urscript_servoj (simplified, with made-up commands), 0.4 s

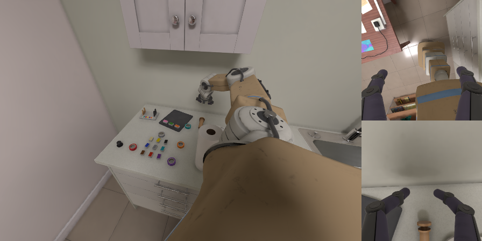R joints 100 84 -126 58 -39 -20 -124, 299 -870 136, 19 -67 -72, -98 -20 -8, 44, tips 0 -30 146, 0 30 146. L joints 158 13 -116 94 -83 65 -111, 304 166 456, 0 0 -100, 0 -100 0, 126, tips 0 75 146, 0 -74 147. Torso joints 638. Base. Head -61 38. Camera 57 -79 609, 38 -68 -62, -87 -49 0
right: servoj([1.7425, 1.4622, -2.2019, 1.0107, -0.6873, -0.3482, -2.1665])
right: rq_move(166)
right: set_thumb([0.000, -0.030, 0.146])
right: set_index([0.000, 0.030, 0.146])
left: servoj([2.7659, 0.2221, -2.0284, 1.6478, -1.4468, 1.1325, -1.9304])
left: rq_move(0)
left: set_thumb([0.000, 0.075, 0.146])
left: set_index([0.000, -0.074, 0.147])
set_torso([0.638])
set_base([0.000, 0.000, 0.0000])
set_head([-1.0582, 0.6683])

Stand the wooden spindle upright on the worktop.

right: servoj([1.6807, 1.4705, -2.1241, 1.0884, -0.7463, -0.4330, -1.6588])
right: rq_move(206)
right: set_thumb([0.000, -0.018, 0.144])
right: set_index([0.000, 0.014, 0.143])
set_base([0.000, 0.000, 0.0004])
set_head([-1.0556, 0.6681])
